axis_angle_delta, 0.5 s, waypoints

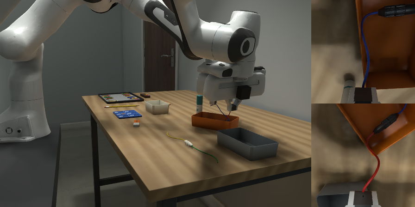R 696 -13 880, 4 20 -98, 100 1 5, 0. L 728 153 866, -3 4 -100, -86 -52 0, 0. Camera 213 -696 1048, 31 93 -19, 95 -32 0

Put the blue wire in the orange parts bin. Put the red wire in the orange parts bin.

right position: 0.4 0.1 -0.7; rotation: 0.20 0.98 -0.01 2.6
left position: -4.4 -1.6 -3.7; rotation: 0.57 0.39 0.72 11.9
